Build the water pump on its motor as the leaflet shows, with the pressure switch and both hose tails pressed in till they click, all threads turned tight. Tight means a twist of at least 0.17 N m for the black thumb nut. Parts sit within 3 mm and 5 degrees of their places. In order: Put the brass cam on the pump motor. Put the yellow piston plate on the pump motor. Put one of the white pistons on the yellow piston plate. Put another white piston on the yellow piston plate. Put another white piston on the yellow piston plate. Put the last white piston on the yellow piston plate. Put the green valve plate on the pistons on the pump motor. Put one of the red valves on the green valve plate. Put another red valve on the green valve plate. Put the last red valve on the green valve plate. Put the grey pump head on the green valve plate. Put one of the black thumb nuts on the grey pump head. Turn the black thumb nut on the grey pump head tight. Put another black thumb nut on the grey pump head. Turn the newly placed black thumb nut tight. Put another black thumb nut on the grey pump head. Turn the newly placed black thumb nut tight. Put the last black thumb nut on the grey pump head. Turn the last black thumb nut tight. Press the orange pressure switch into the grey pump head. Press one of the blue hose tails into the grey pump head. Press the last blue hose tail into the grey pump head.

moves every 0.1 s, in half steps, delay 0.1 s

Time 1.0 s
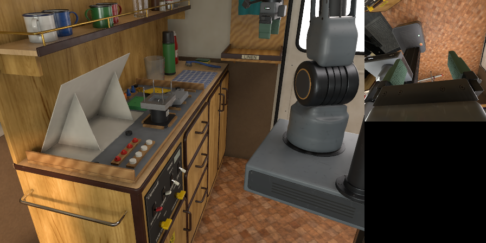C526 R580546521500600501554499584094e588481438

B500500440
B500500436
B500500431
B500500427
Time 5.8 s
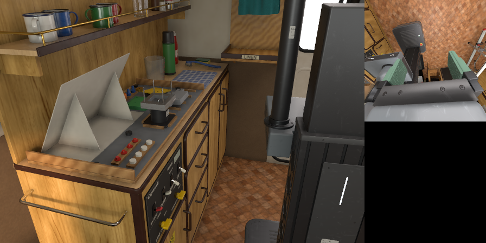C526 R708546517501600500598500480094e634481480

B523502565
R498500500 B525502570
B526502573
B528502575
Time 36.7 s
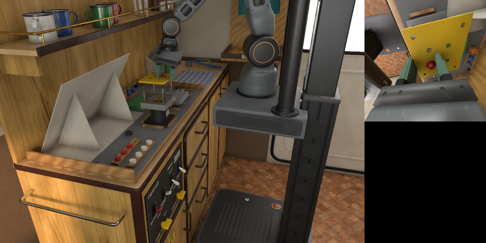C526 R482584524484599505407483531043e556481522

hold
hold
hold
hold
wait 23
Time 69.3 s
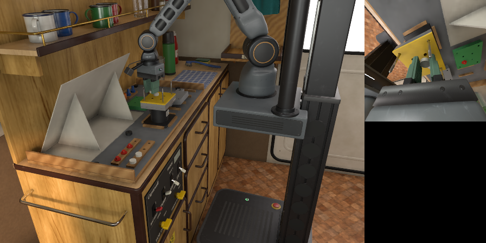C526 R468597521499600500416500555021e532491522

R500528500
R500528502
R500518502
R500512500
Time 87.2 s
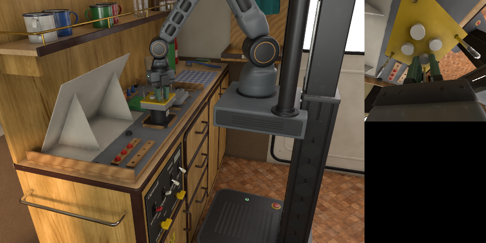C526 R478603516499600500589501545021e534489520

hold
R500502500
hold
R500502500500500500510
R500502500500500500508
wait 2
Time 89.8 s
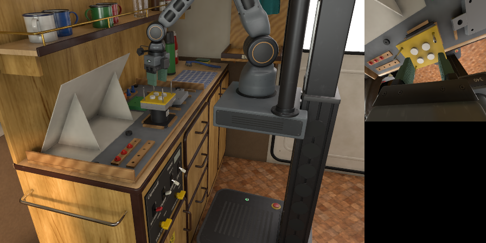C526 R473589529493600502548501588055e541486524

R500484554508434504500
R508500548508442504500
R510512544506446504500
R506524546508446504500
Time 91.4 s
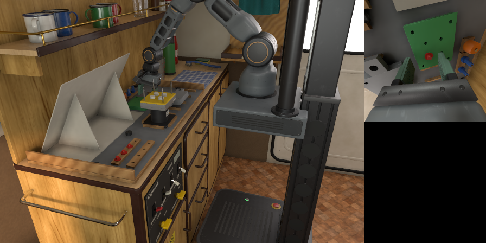C526 R456619569478597507407477528055e518506545

R500500500500500500500
hold
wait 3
R500514500
R500528500
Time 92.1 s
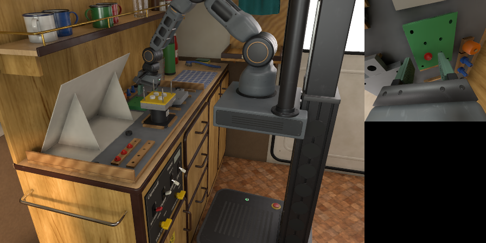C526 R456619569478597507407477528055e517506545

R500534500
R500528500
R500522500
R500514502
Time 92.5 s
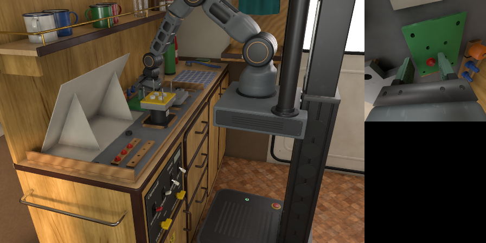C526 R456625569478597507407477528055e515510546

R500508500
hold
hold
R500500500500500500480
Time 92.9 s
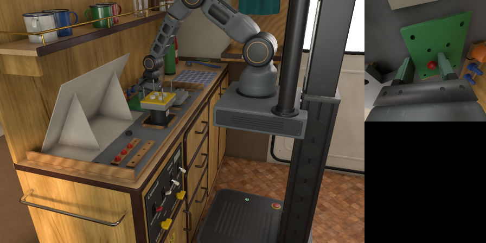C526 R456627569478597507407477528055e514511546

R500500500500502500500
R500500500500500500500
hold
hold
R502502500500502500500
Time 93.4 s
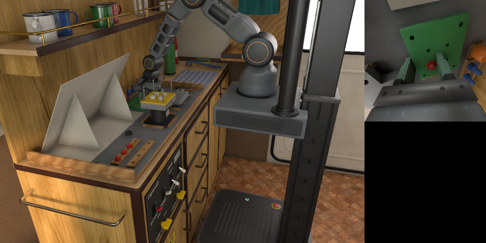C526 R455627569478597507407477528046e514511546

hold
R500500502500500498500
R500492502
R500482500
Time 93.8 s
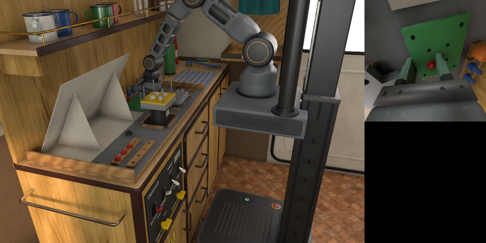C526 R456627569477597507407476528045e514511546

R500474500
R500470500
R506450498
R512426493
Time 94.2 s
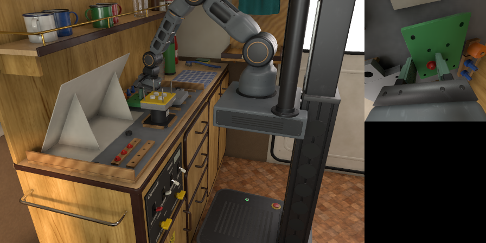C526 R456622569478597507407477528045e516508545

R520408491
R524404489
R525404487
R525404481
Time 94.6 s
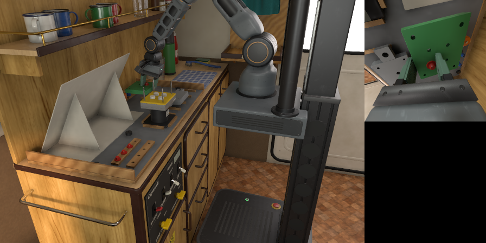C526 R460604568478597507407477528045e526497541

R525410467
R526420451498502500500
R531444431
R538466416
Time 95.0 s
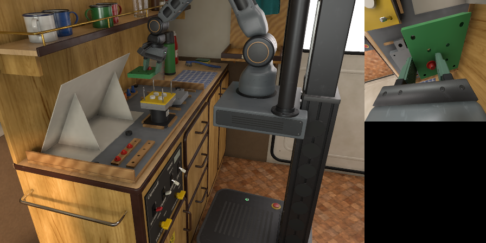C526 R465585561478597507407477529045e540487534

R542484408500500500500
R544494406
R544500408500502500500
R544502412
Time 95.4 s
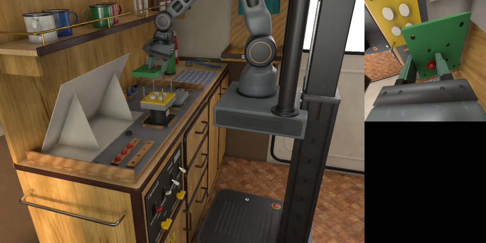C526 R474581542478597507407477529045e552482526

R537502426
R527502445
R515500469
R505500488
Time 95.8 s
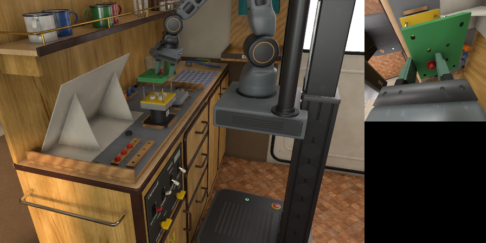C526 R481581526478597507408477530045e559481522

hold
hold
hold
hold
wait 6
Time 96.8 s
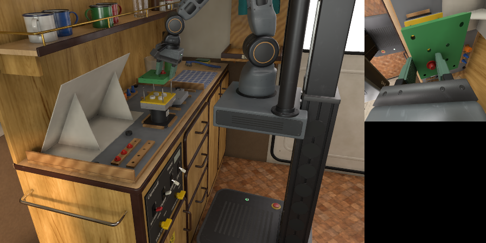C526 R482581524478597507407477530045e560481522

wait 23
R500512500
R500524500500500502500
R500526500
R502518500
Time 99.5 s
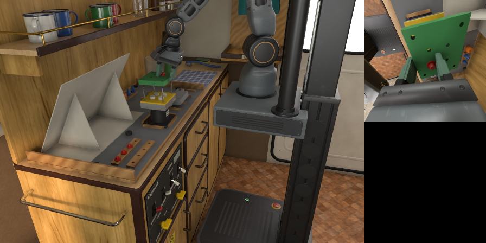C526 R482584524478597507408477530045e558481522

R502512500
R500510500
hold
hold
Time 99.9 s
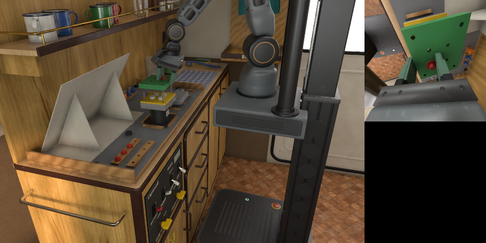C526 R482588524477597507408476530045e555482522

hold
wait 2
R500502500
R500510500
R500518500
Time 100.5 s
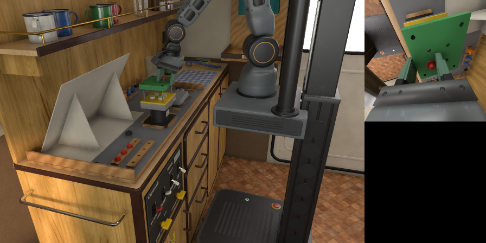C526 R482588524477597507408476530045e555482522

R500518500
R500514500
hold
hold
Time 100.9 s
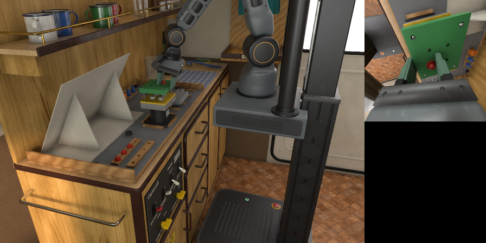C526 R482592524477597507408476530045e552482522

hold
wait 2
R500516500
R502532500
R500536500
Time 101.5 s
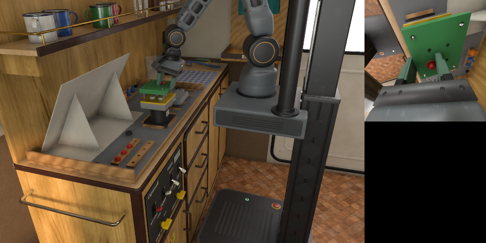C526 R482593524477597507408476530045e551483522

R502528500
R502520502
R500516500
R500508500
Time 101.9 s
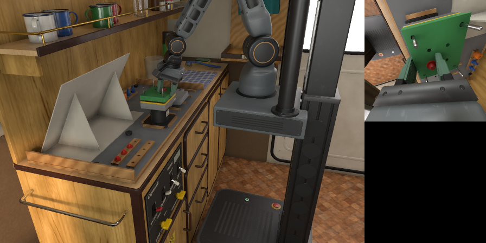C526 R482600524477597507408476530045e545484522

hold
hold
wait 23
R500500500500500500510
R500500500500500500507
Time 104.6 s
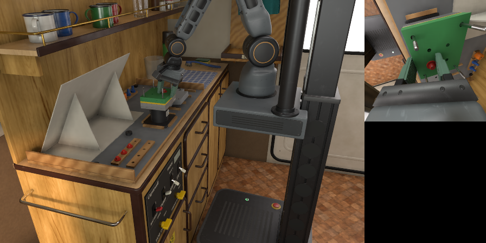C526 R482601524477597507408476530045e544485522

hold
hold
hold
hold
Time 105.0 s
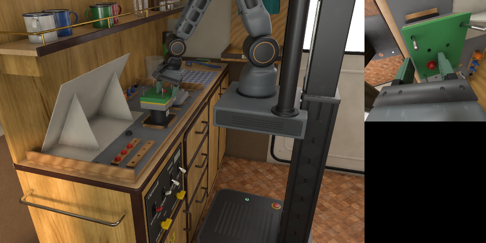C526 R482601524477597507408476530052e544485522

hold
R500486500
R500468500
R500470500
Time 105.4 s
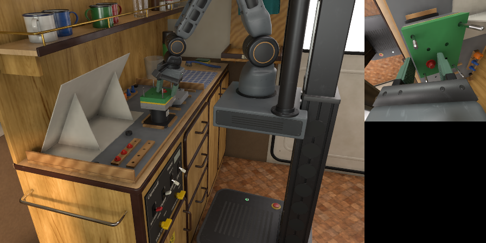C526 R482599524477597507408476530052e545484522

R500486500
hold
hold
R503482478498508498467
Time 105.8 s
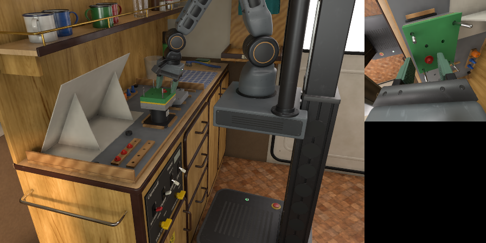C526 R482596524477597507408476530052e549483522

R504462452496520496500
R499450430494526494500
R488452420492528492500
R470482419492528492500
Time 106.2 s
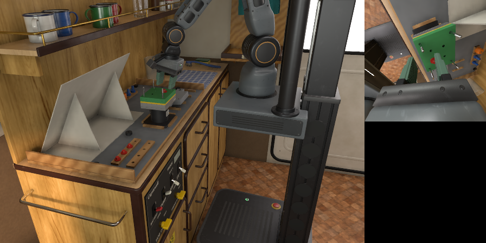C526 R482588513481598507412480544036e553482520

R452518422494526494500
R447546426494526494500
R449558430494528492500
R453564432494528492500
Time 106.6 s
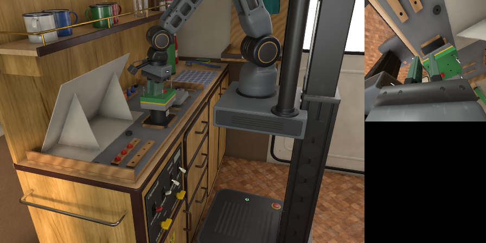C526 R472592497487599505422487561019e542486514

R453566434494528494500
R453566434494530494500
R453566434494530494500
R451568434494530492500
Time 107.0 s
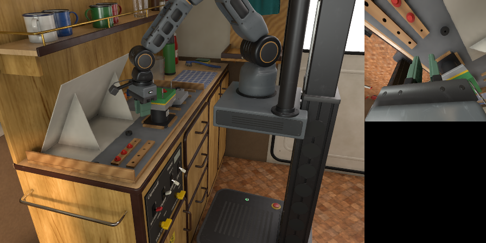C526 R462606483494600503437494577019e526497505

R453566436496528492500
R461556446496524496500
R470542459496518498500
R483522479
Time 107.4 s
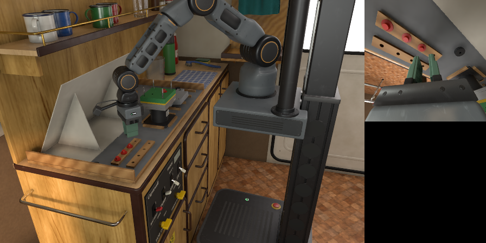C526 R453618470499600501452499588019e514512497

R494508494498502500500
hold
hold
hold
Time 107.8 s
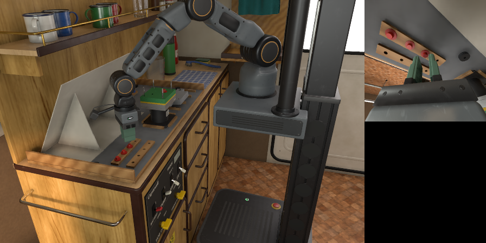C526 R452620468499600500454500589019e512516495

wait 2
R500518500
R500536500
R500538500
R500526500
